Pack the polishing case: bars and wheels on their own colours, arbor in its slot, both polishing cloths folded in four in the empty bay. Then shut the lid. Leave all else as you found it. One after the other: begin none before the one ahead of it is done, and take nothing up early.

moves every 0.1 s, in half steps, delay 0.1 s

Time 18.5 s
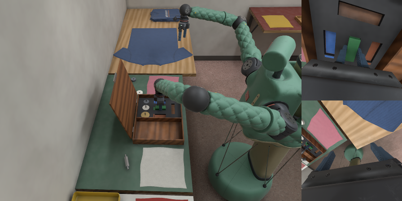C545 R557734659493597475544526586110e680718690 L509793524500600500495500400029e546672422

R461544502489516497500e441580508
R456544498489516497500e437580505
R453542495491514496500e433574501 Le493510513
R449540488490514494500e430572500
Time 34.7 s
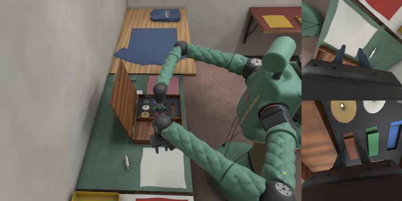C545 R508786508500600500504500600038e555731625 L507751409500600500404500472038e601692324

R481416532498500501500
R466424551499500503500
R450442573500498504500
R441458587500496504500
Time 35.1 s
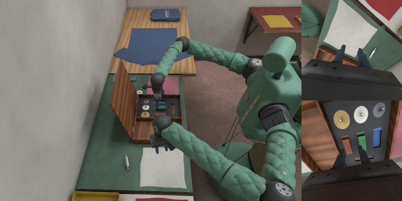C545 R502772515499600500504500600038e557726628 L507751409500600500404500472038e601692324

R436472594500498504500
R434476595501498506500
R434476595501498506500
R433474597501498506500
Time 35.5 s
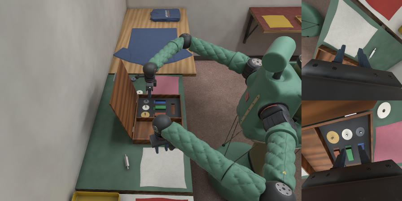C545 R489766534495600500502500600038e563724636 L507751409500600500404500472038e601692324

R435474596500496504500e518496522
R435474596500496504500e512496514
R434474595501498506500e510494511
R433474597501498506500
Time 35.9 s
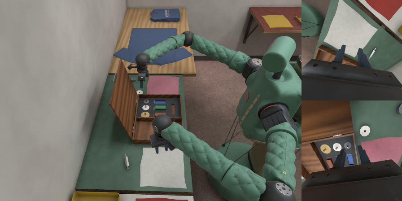C545 R475761554492600500499500600038e568723642 L507751409500600500404500472038e601692324

R434476595499498507500
R433478597499498507500
R435486596501498506500
R435496596501496506505
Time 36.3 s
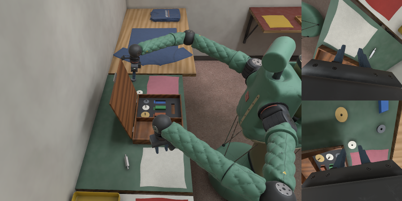C545 R459757576488599499498500600038e571722645 L507751409500600500404500472038e601692323

R436512594
R437528591501498506511
R438544588499498507500
R442556584499498507506
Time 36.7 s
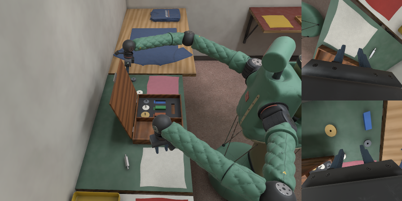C545 R446762595485599499496500600049e570725645 L507751409500600500404500472038e601692323

R446564579501498506500
R448568574501498506503
R456568559500498504500
R466568538500498504500
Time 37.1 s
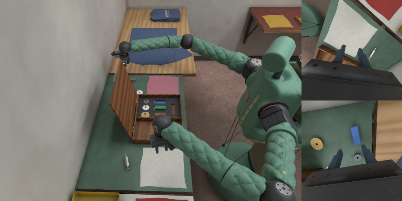C545 R436774609482598498494501600058e569730644 L507751409500600500404500472038e601692323

R478554518
R490540507
R498518501
hold
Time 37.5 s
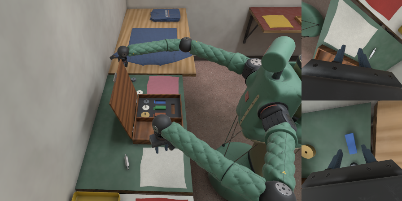C545 R431785612480598498493500600058e567735642 L507751409500600500404500472038e601692323

hold
hold
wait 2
R497512499
R492526497
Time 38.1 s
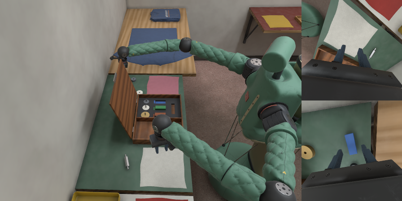C545 R431786612480598498493500600058e566736641 L507751409500600500404500472038e601692323

R492534497
R492532497e482514473
R496526500
R497520499
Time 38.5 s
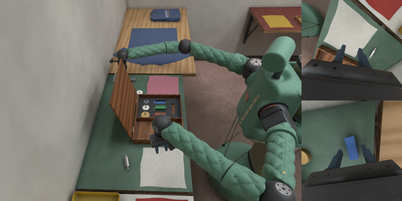C545 R429793612480598499493500600058e565738640 L507751409500600500404500472038e601692323

R500512500500502500500
hold
hold
R503496501500500500461
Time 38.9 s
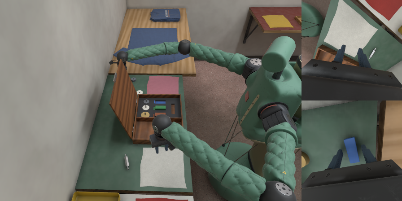C545 R429795612480598499494500600058e564739639 L507751409500600500404500472038e601692323

hold
hold
hold
hold
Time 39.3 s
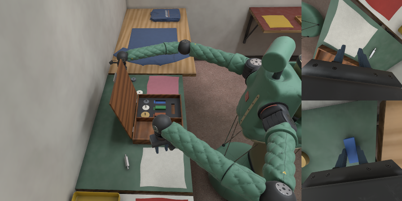C545 R429795612480598499494500600029e564739639 L507751409500600500404500472038e601692323

hold
R507478501
R515456499
R527434491
R541426479
R559438458
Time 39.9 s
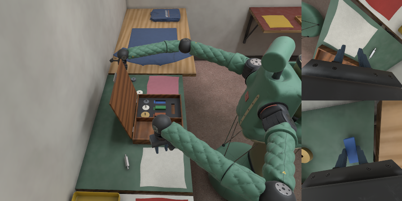C545 R431788611480598499494500600029e566736641 L507751409500600500404500472038e601692323

R576454443500502500500
R585474429500504500500
R589484423
R589492423499504498500
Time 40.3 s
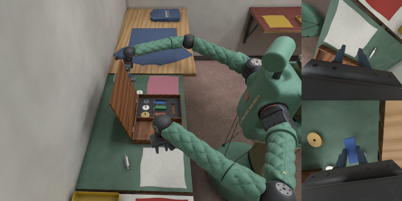C545 R447778598479598500496499600029e575732651 L507751409500600500404500472038e601692323

R589492420
R587490424497504499500
R587490424
R587490424499502498500e504494503
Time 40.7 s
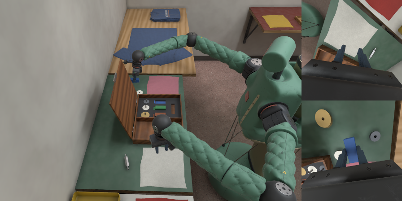C545 R465777582479598500499500600029e580732656 L507751409500600500404500472038e601692323

R589490420499502498500
R588490421500504500500
R589492423
R589490423499504498500
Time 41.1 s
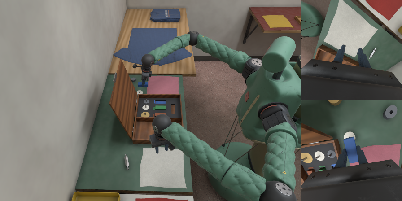C545 R480776568479598500500500600029e582730657 L507751409500600500404500472038e601692324

R589490423
R589494423499504498500
R582500428e479500481
R570516439500502500500e478506480
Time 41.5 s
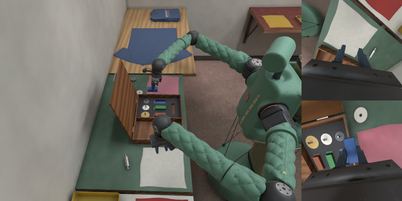C545 R500774551480598501503500600029e580729655 L507751409500600500404500472038e601692324

R553532455e483512484
R535552473e488526490
R520552483
R510548493
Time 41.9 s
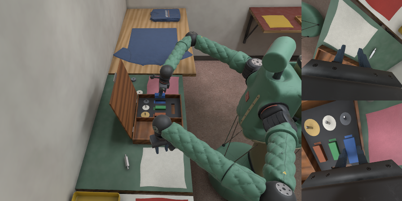C545 R509782542480598501504500600029e578732654 L507751409500600500404500472038e601692324

R506536499
R504520500
hold
hold
